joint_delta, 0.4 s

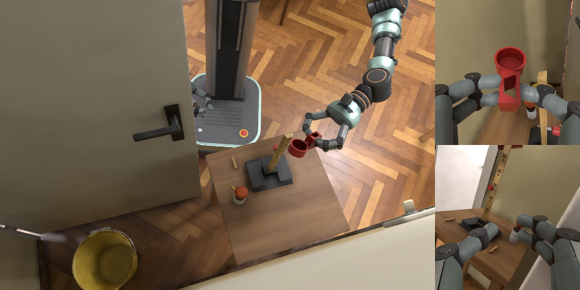R joints -31 0 94 117 -55 -62, 355 -64 165, 68 73 7, 65 -64 41, 24, tips 0 -21 145, 12 20 147, -12 20 146. L joints -10 46 113 107 -35 12, 526 232 354, 67 -72 -19, -74 -62 -27, 16, tips 0 19 129, 12 -14 131, -12 -14 131. Torso joints 780. Base. Camera 875 -9 1141, -37 -1 -93, -7 100 2

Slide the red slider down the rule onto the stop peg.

R500500501499500500501t500500500i500501500m500500500 L586468542394304583485t500491496i500507497m500507497
